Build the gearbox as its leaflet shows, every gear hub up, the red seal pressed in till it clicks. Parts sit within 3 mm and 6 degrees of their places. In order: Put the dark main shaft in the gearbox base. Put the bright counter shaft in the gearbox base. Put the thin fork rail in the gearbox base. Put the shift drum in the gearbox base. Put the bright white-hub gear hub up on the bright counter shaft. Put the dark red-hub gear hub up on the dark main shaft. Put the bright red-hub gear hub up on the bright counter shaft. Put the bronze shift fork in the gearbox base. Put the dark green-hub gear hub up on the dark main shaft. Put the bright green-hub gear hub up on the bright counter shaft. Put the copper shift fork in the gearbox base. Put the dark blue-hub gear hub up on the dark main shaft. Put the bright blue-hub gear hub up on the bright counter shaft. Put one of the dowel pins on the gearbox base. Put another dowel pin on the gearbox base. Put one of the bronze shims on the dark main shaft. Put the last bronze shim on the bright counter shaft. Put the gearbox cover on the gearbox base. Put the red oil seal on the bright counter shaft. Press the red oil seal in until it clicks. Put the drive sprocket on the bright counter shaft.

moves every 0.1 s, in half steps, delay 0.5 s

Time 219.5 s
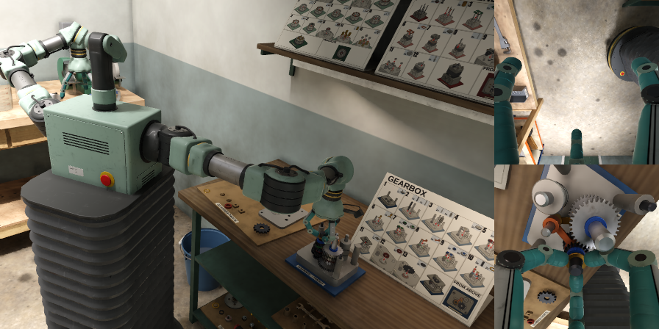C526 R574681499500600500424500435022t500480632i516509632m484509632e530611446 L335630657500600500595500468142t500582647i571459647m429459647e295593603

Rt500501500i499500500m501499500
Rt500499500i501500500m499500500
Rt500498500i502501500m498501500
R498492499t500496500i504502500m497502500
R498486499t500495500i504503500m496503500
R498462499t500494500i506504500m494504500e500498500
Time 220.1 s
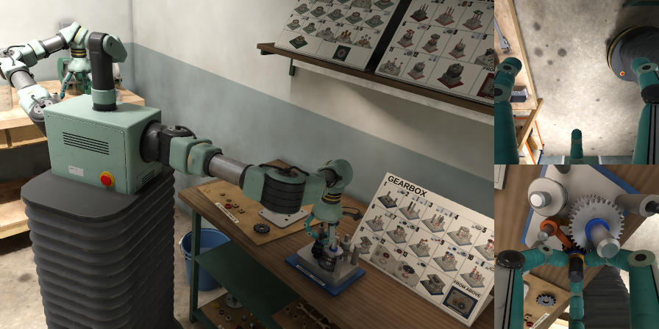C526 R574683499500600500424500435022t500480632i516509632m484509632e530612446 L335630657500600500595500468142t500582647i571459647m429459647e295593603

R498436499
R495412504
R489404515
R474424545
R455452576
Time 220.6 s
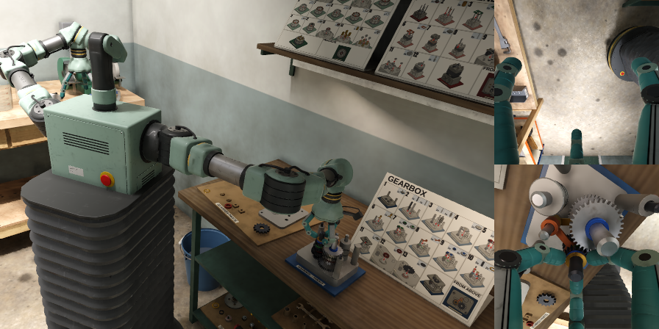C526 R574682500500600500424500435030t500476633i520511632m481511632e530612446 L335630657500600500595500468142t500582647i571459647m429459647e295593603

R438486605
R429508621e548522565
R422520626e549528571
R417526625
R413526625
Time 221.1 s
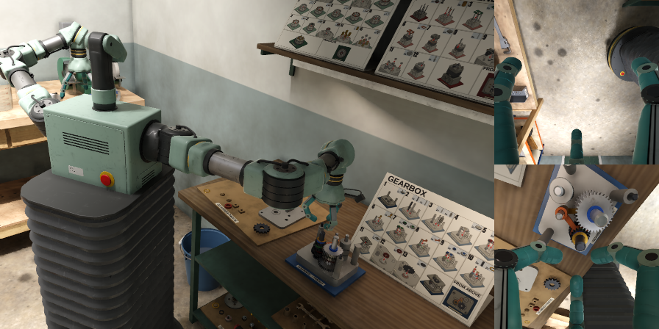C526 R572668503500600500424500435039t500472632i524514632m477513632e529608446 L335630656500600500595500468142t500582647i571459647m429459647e295593603

R409528623500498500500
R406528621
R402530619
R399530617
R396530613
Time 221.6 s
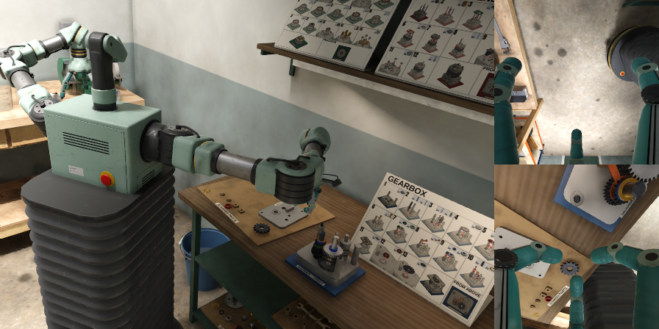C526 R560669523500600500424500435039t500472632i524514632m477513632e537611457 L335630657500600500595500468142t500582647i571459647m429459647e295593603

R393530611
R392528608
R389528606502498501500e510528652
R388528604
R383530601
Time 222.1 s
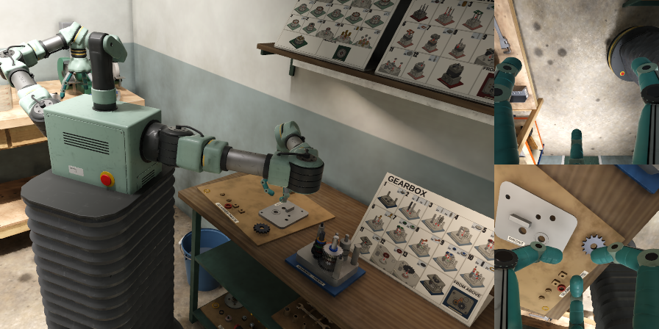C526 R541676549500600499425500434039t500472632i524514632m477513632e546615477 L335630657500600500595500468142t500582647i571459647m429459647e295593603

R382530598
R378530593
R377530590
R374530588500498500500
R376530585
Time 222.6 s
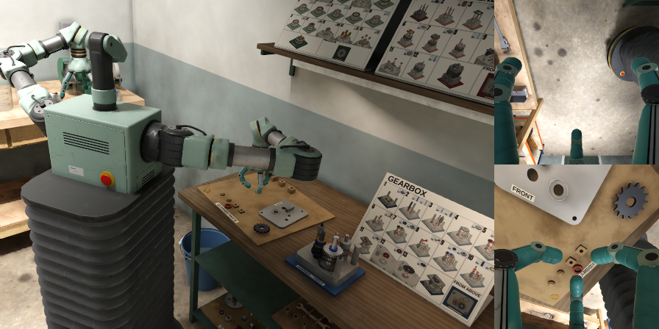C526 R521682570500600500425500434039t500472632i524514632m477513632e550620503 L335630657500600500595500468142t500582647i571459647m429459647e295593603

R376530580
R383532573
R397536560
R418536545
R447528527
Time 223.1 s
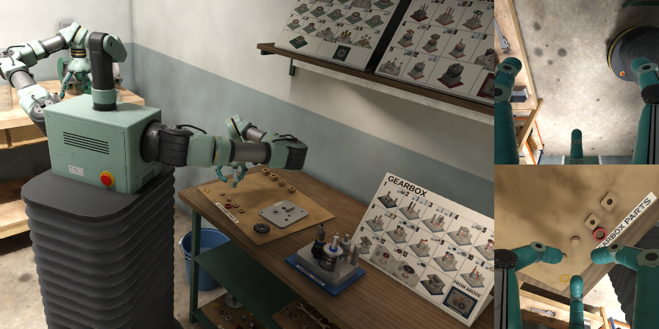C526 R498688588500600499426500433039t500472632i524514632m477513632e545627532 L335630657500600500595500468142t500582647i571459647m429459647e295593603

hold
hold
hold
hold
hold
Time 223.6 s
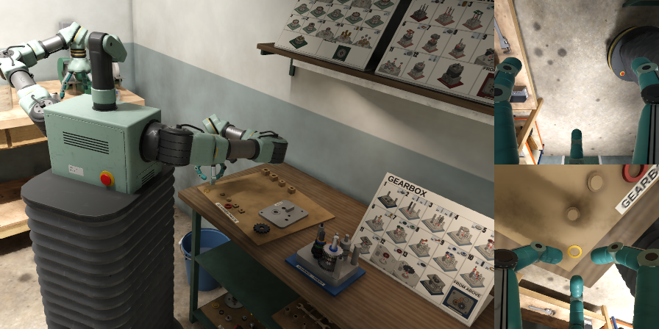C526 R478695601500600499426500433039t500472632i524514632m477513632e532634555 L335630657500600500595500468142t500582647i571459647m429459647e295593603

R498516499
R496534500
R496548500
R498554499502498501500
R499550497
R501546498
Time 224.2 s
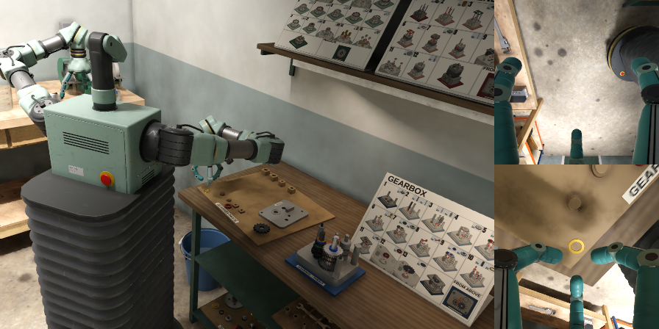C526 R476696602500600500426500433039t500472632i524514632m477513632e530636558 L335630657500600500595500468142t500582647i571459647m429459647e295593603

R501532498
hold
hold
Ri500500501
Rm499500501
